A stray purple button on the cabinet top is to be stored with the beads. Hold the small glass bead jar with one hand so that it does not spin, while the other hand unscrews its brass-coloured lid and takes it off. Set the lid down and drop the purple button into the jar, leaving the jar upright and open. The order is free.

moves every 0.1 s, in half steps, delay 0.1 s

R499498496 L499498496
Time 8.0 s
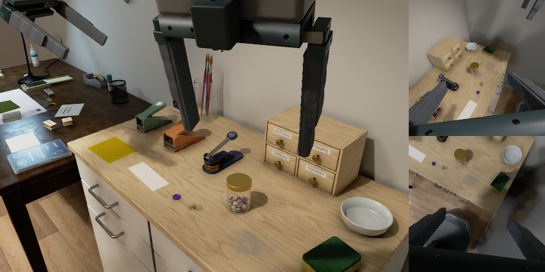C529 R506550336512597523588500453128e523413282 L434544425579557475473495404128e319549403

R496498506492502496500e474494529 L508508493
R486494521480504490500e447492563 L522526489501496497494
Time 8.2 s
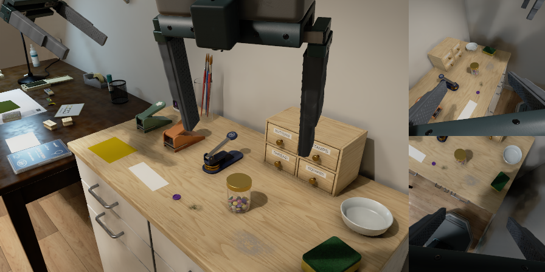C529 R506550335512597523588500453128e523413282 L434544425579557475473495404128e319549403

R474490542466508486500e442506592 L543552482500494494500
R458484560459510484493e458532606 L560578477501490491497
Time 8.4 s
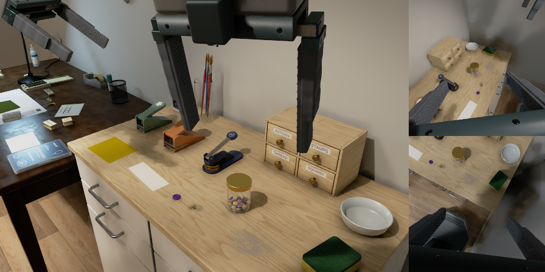C529 R506550337515597517588495452128e520412286 L436546424579556476474496404122e319550402

R458500572470514491500e507564592 L575596472501488489500
R475530579494518502487e559596565 L586606466501488489496
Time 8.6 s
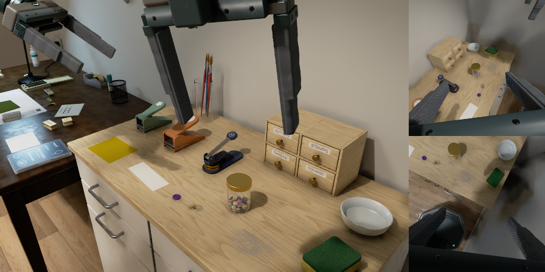C529 R503549343521598506586485451121e516413294 L441553423581554478476496403119e321554400

R500558584520524508500e600622537 L593610464500486487500
R516574587536528514493e623642515 L597612460502486487496
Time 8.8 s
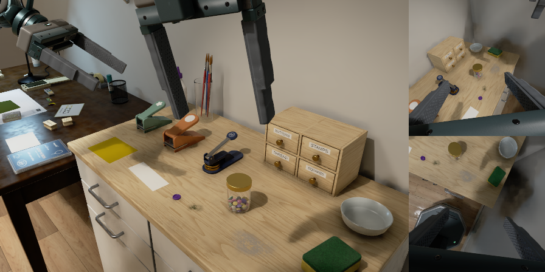C529 R500551350520598502583484447115e518419300 L447562421583552481479497402115e324561395

R521578592542530514500e612644510 L595612461503486489500
R521580596544530513493e588632514 L591614462503486489496
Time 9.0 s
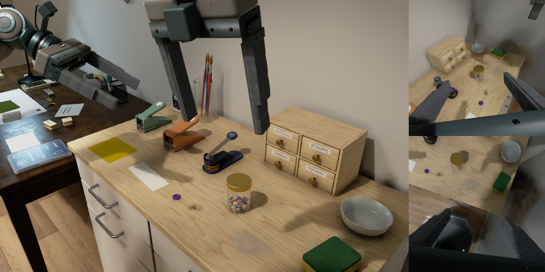C529 R502557356518598510579492440108e527429302 L455571418586549484483498402111e329569390

R518582601546530512500 L588614465501486489500
R518582601546530512496 L588616467500486487496
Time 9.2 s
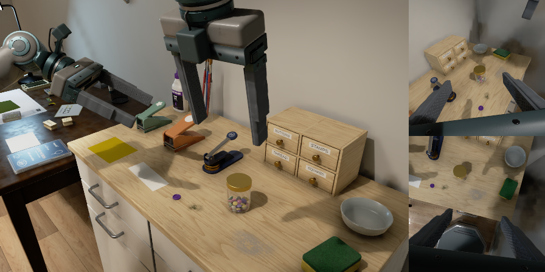C529 R504563364515597519574502433101e535440303 L463580415588546487486499401107e334576383

R519586597536532514500 L590616465500486487500
R521590590518534515497e533636529 L591616464501486489497
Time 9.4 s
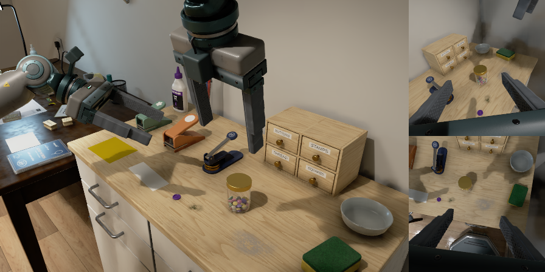C529 R505570373514595529568512428097e539449305 L469589413590543490490499401103e339581376

R523596583499536515500e509630548 L591614462503486489500
R522600581485538518496 L588610465503486489500
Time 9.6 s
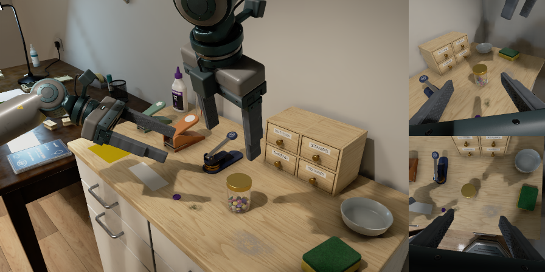C529 R507579381513594531558518421094e543465309 L479600409592539494494499400100e347589366

R519602580476538518500 L578600469501486491500
R518602580473538519497 L563582475501488491500e564530439
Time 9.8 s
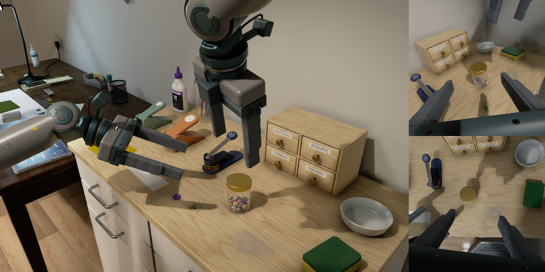C529 R509585386512596526551516416090e542469311 L484607407593537497497500400100e350591363

R517602579472538517500 L544558481
R516600577472538517500 L524532488501496497497
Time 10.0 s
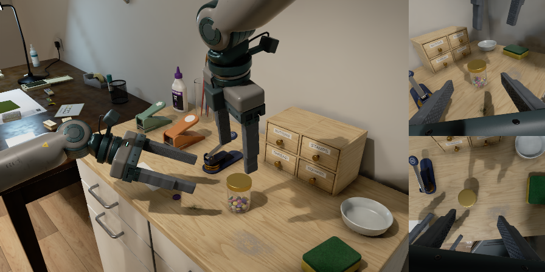C529 R510594393509598516541511410087e539478317 L489614406594535500500500400100e355593357

R515590565476534516500 L510512493500498500497
R511574553482528514500 L503502497
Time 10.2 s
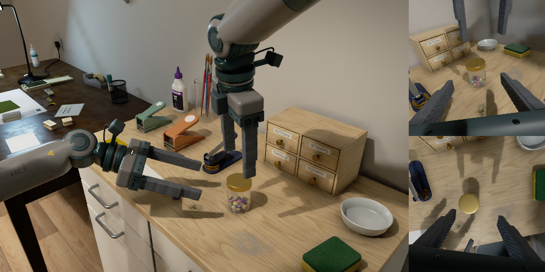C529 R512602399505600507531505405087e534488323 L491616405594534501501500400097e358595355

R507548534489518510500
R504526518495510504497
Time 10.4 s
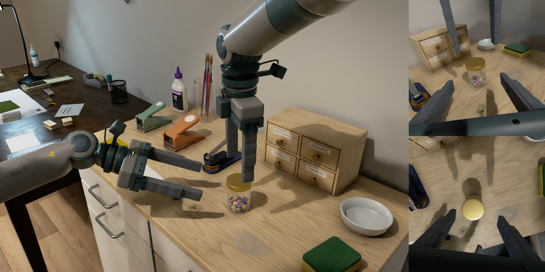C529 R513608403501600501524501403087e529498328 L491617405594534501501500400097e358595354

R504508505498504501497
hold
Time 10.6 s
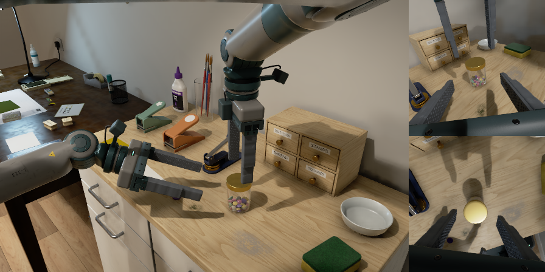C529 R513610405500600500521500402084e526503330 L491617405594534501501500400097e358595354

hold
R499498498
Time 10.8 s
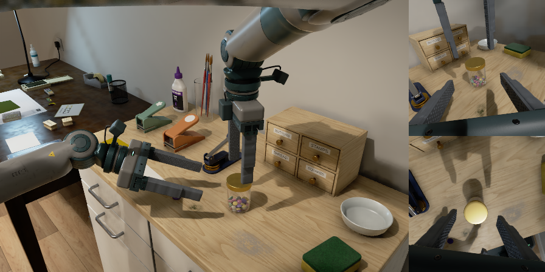C529 R513610405500600499521500402084e525503330 L491617405594534501501500400097e358595354

hold
hold
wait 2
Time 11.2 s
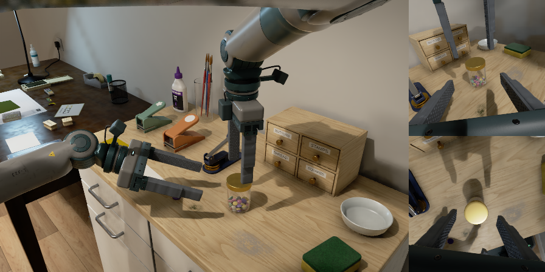C529 R513610405500600500521500402084e525504330 L491617405594534501501500400097e358595354

hold
R501496496 L499496496
R500496494
hold
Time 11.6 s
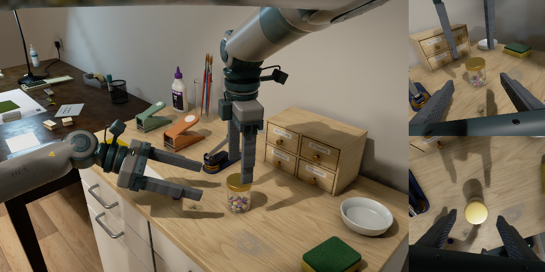C529 R513610405500600500521500402084e525503330 L491616405594534501501500400097e358595354

R500496494 L499496496
hold
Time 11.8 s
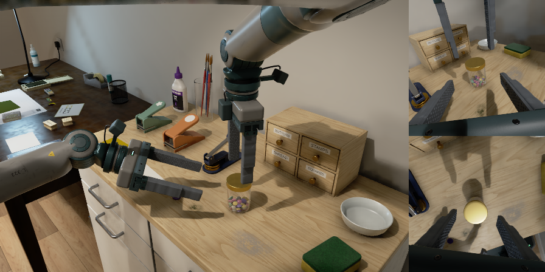C529 R513610405500600500521500402084e526503330 L491616405594534501501500400097e358595354

hold
hold
L514506498
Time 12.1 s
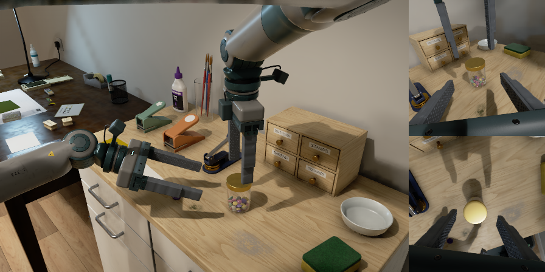C529 R513610405500600500521500402084e526503330 L491616405594534501501500400097e358595354

R499498498502504499500 L528514497500500500495
R499498498502520499500 L552528498
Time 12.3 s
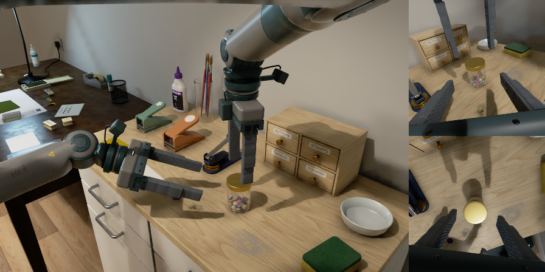C529 R513610405500600500521500402084e526503330 L492617405594534501501500400097e358595354

R501498497500544500500e493494504 L570538501500500500496
R501498496500578500500 L586548500
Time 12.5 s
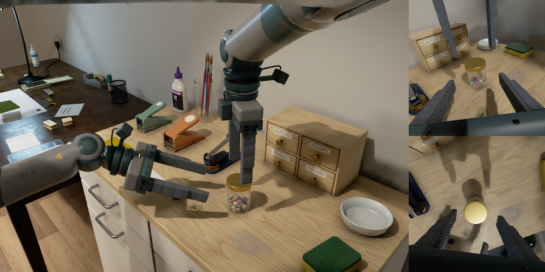C529 R513610405500600500516500401084e526503330 L496619405594534501501500400088e361595354

R499498496500608500500 L595552501500500500491
R499498496500626500500e492492507 L589550501
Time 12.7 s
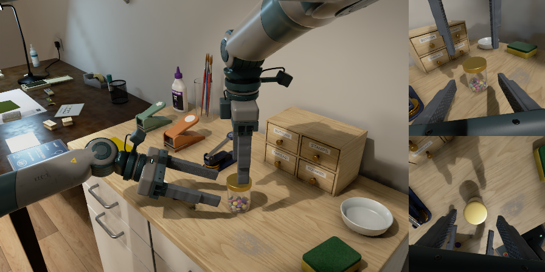C529 R513610405500600500495500400084e526502330 L503623405594534501501500400078e367596355

R499498496500634500500e496504501 L578542500503500501487
R499496496500638500500 L563530501
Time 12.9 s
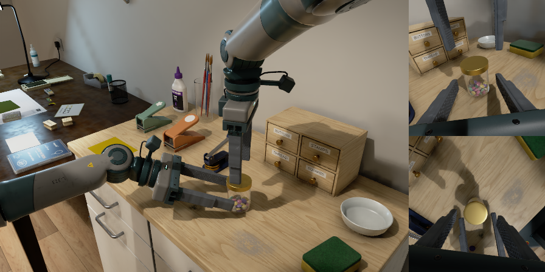C529 R513610405500600500461500408084e525501330 L510627406594534501501500400066e375596357

R499496496500638500500 L550520499501500502460
R499498496500640500500 L531512498500498500460
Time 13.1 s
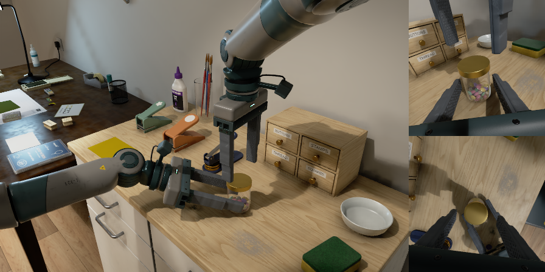C529 R513610405500600500430500429084e525501331 L515630406594534501501500400053e380596357

R499500496500638500500 L516508497501500502490
R499500498500638500500 L507508496501500502490
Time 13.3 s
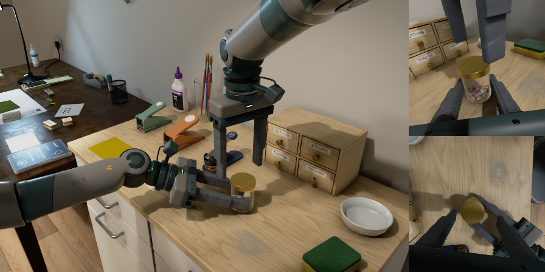C529 R513609405500600500408500460084e525501330 L518630406594534501501500400051e383596358

R501500497500638500500 L503508495501500502490
R502498499500640500500
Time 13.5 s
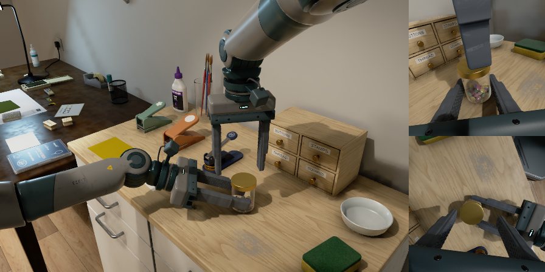C529 R512610405500600500400500506084e525501331 L518630406594534501501500400051e384596358

R501498497500636500500
R501498497500618500500
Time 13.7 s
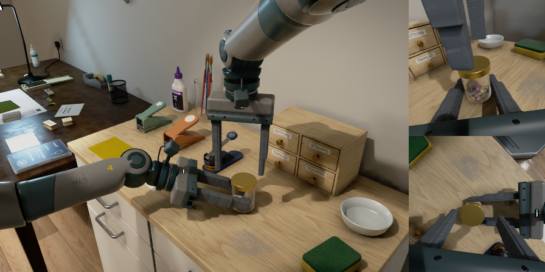C529 R513610405500600500406500534084e525501331 L518630406594534501502500400051e384596358

R501498497500594500500
R501498497500560500500
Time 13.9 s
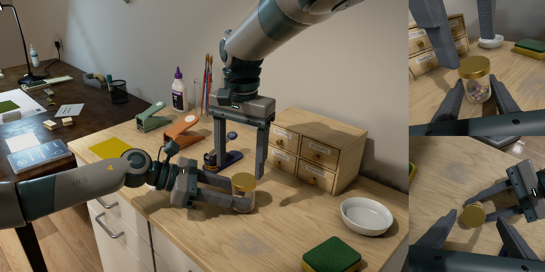C529 R513610405500600500422500562084e525501331 L518630406594534502502500400051e384596358

hold
hold
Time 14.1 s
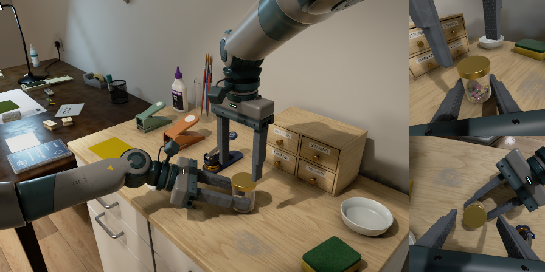C529 R513610405500600500433500574084e525501331 L518630406594534502502500400051e384596358

hold
hold
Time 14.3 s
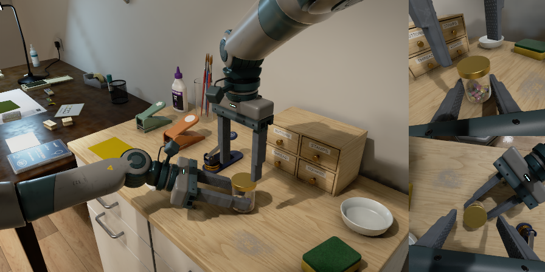C529 R513610405500600500435500576084e525501331 L518630406594534502502500400051e384596358

hold
R506508500
R511518503502500499496
R514532504
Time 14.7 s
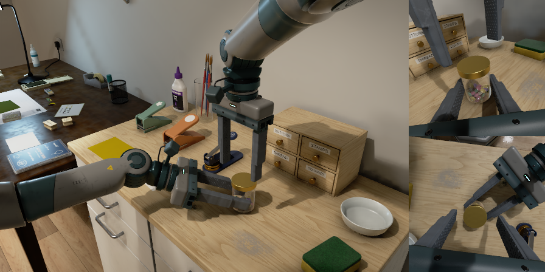C529 R513610405500600500435500576084e525501331 L518630406594534502502500400051e384596358

R514540504502500499496
R511540503
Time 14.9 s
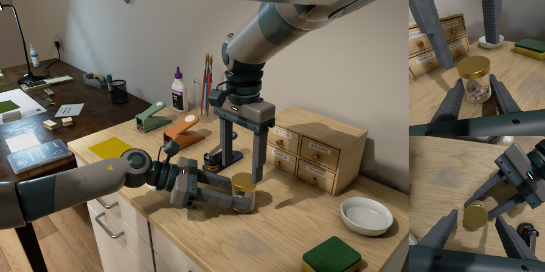C529 R514612405500600500435500576080e524503331 L518630406594534502502500400051e384596358

R506538500500500500494
R502526499
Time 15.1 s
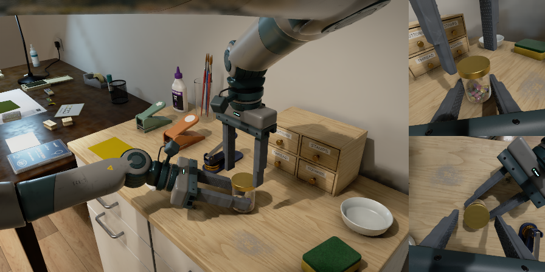C529 R515616406500600500435500576070e523508331 L518630406594534502502500400051e384596358

R501518497
hold
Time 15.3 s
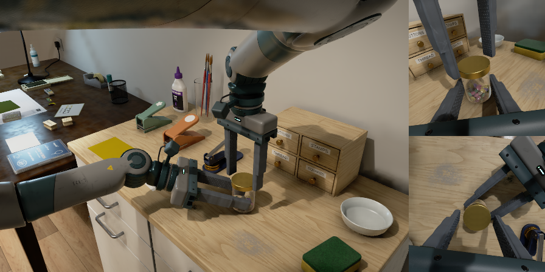C529 R515619406500600500435500576070e522510332 L518630406594534502502500400051e384596358

hold
hold
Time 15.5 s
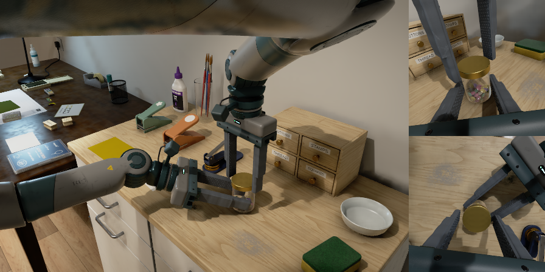C529 R515619406500600500435500576070e522510332 L518630406594534502502500400051e384596358

R501498497500500500460
R499498498500500500460
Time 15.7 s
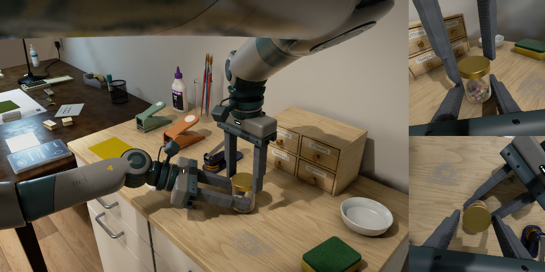C529 R515619406500600500435500576070e522510332 L518630406594534502502500400051e384596358

R501498497500500500460 L501508496
R501498497500500500490
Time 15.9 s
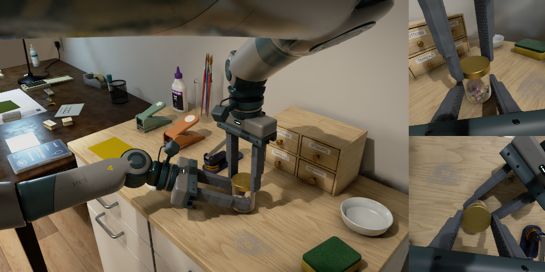C529 R515619406500600500435500576059e522510332 L518630406594534502502500400051e384596358

R501498497500500500490
R501498497500500500490
R499498498500496500500
R499498498500478500500
R499498498500454500500
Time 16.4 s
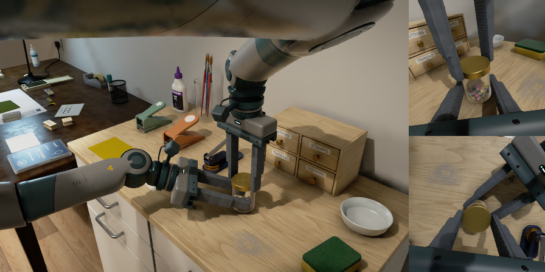C529 R515619406500600500435500576059e522510332 L518630406594534502502500400051e384596358

R499498498500416500500
R499498496500384500500e503506495
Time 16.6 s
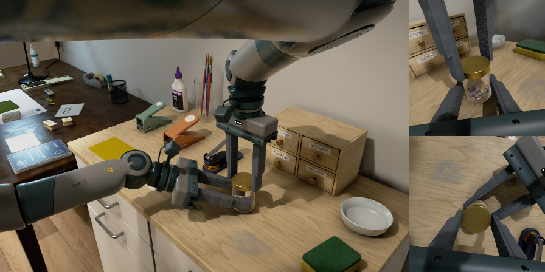C529 R516619406500600500427500569059e522511332 L518630406594534504504500400051e384596357

R499498496500364500500
R499498496500358500500
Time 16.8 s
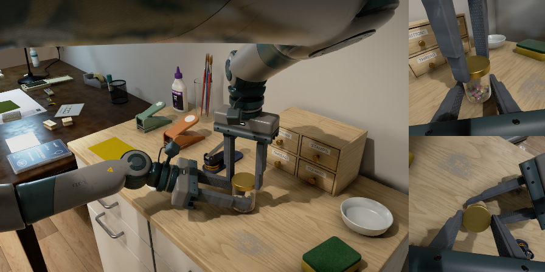C529 R516619406501600500409500542059e522511331 L518630406594534503504500400051e384596357

R499498498500356500500e500512500
R497498499501358502500
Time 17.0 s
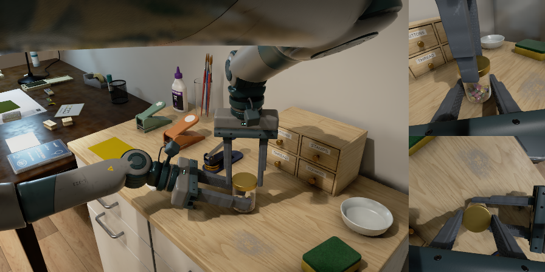C529 R516619406501600500400501505059e523512331 L518630406594534502502500400051e384596358

R497498499500356500500
R497498499498358501500e495510497
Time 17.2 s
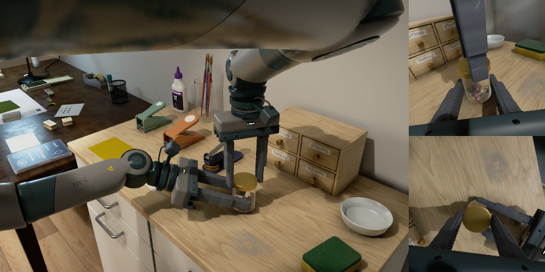C529 R516619406501600500406501466059e523512330 L518630406594534502502500400051e384596358

R497498497498356501500
R497498497498358501500e496506499
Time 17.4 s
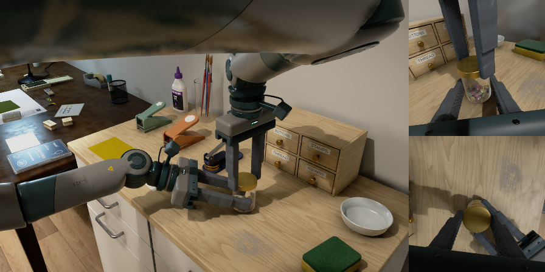C529 R516619406501600500426501433059e523513330 L518630406594533502502500400051e384596358

R497498497499356503500
R497498497499358503500
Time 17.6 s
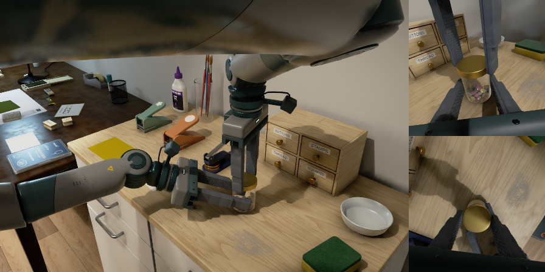C529 R516619406501600500465501406059e523513330 L518630406594533502502500400051e384596358

R497498497498358501500e496508499
R497498497498358501500
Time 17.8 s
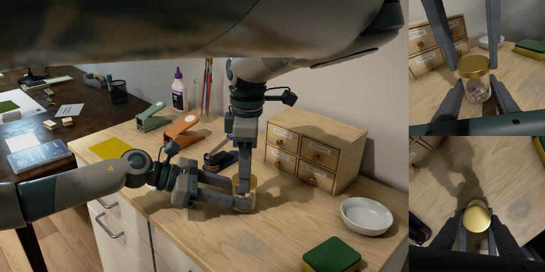C529 R516619406500600500494500400059e523514329 L518630406594533502502500400051e384596358

R496498495498356501500
R496498495498360501500e496506501
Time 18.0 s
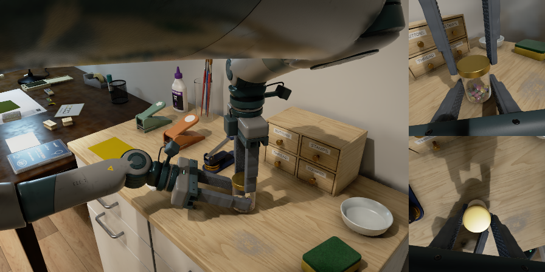C529 R516619406501600500532500405059e524514329 L518630406594533502502500400051e384596358

R496498495498378501500
R496496495498402501500
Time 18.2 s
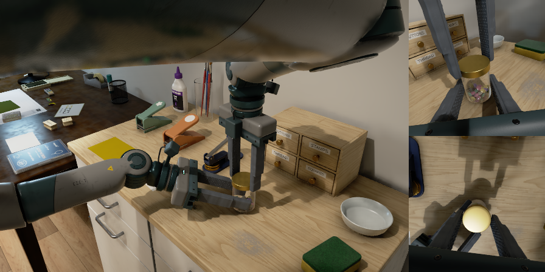C529 R516619406501600501565500424059e524515329 L518630406594533502502500400051e384596358

R497492497498428501500
R497486497501448502500
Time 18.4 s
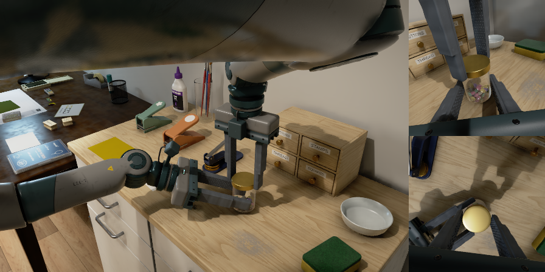C529 R516619406501600500583499444059e524515329 L518630406594533502502500400051e384596358

R497486497501468502500
R499490496
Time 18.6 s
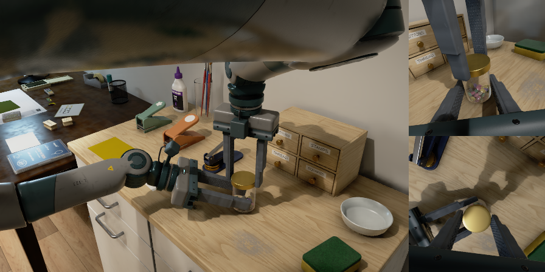C529 R515618406500600500590500456059e524515329 L518630406594534502502500400051e384596358

hold
R501498497500498500500
